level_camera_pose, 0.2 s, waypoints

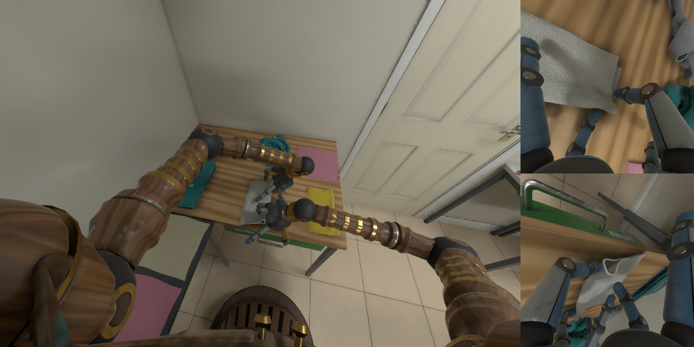R 19 772 387, -48 82 32, -68 -57 46, 40, tips 0 -29 179, 140 0 163, 0 30 178, -139 0 163. L 56 773 600, -48 82 32, -68 -58 45, 41, tips 0 31 179, 140 0 163, 0 -30 178, -140 0 163. Base. Head 11 49. Camera 1592, 0 76 65, 100 0 0
R505693347452582532432443546040t500500500i500500500m500500500r500500500 L514693400452582532432442545041t500500500i500500500m500500500r500500500 B500500500 E500500

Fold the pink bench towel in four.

R505692347452582532432443546052t500493500i506500494m500506501r494500494 L514692400452582532432442545051t500504500i506500495m500495501r495500496
